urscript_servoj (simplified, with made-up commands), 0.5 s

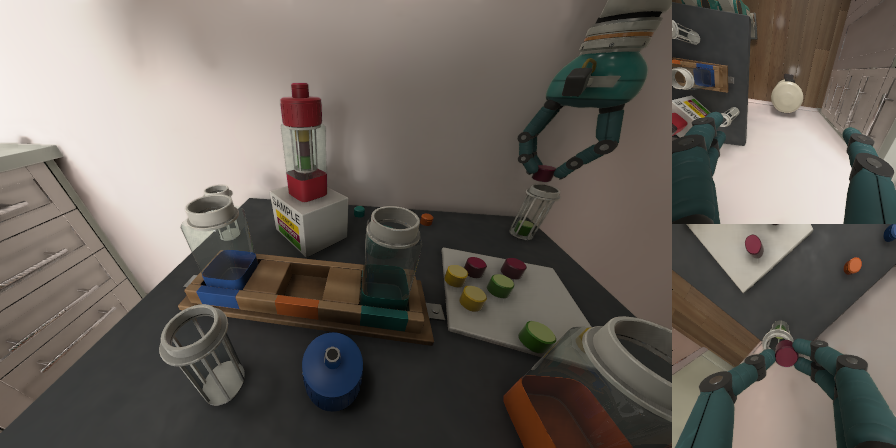R joints 81 57 -65 66 87 -90 -14, 576 -320 135, 0 -1 -100, 76 65 -1, 18, tips 0 -17 146, 12 18 147, -12 18 147. L joints 88 89 -59 92 104 -104 -64, 439 421 316, 1 0 -100, -1 100 0, 126, tips 0 75 145, 12 -74 147, -12 -74 147. Torso joints 480. Base. Head 4 33. Camera 197 5 255, 84 5 -55, 6 -100 0
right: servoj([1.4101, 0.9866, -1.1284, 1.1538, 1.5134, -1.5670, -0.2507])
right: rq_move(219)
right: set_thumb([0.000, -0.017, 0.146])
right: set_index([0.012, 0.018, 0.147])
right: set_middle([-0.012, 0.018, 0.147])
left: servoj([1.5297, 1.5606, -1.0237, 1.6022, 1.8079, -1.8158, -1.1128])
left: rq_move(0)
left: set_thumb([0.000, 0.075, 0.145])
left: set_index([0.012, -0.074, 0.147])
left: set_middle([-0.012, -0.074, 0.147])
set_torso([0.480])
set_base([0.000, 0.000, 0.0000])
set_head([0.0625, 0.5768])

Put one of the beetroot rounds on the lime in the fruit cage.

right: servoj([1.4047, 1.0101, -1.1226, 1.1784, 1.5172, -1.5697, -0.2486])
right: rq_move(249)
right: set_thumb([0.000, -0.011, 0.144])
right: set_index([0.012, 0.013, 0.146])
right: set_middle([-0.012, 0.014, 0.145])
left: servoj([1.5304, 1.5616, -1.0231, 1.6037, 1.8085, -1.8162, -1.1118])
set_base([0.000, 0.000, -0.0001])
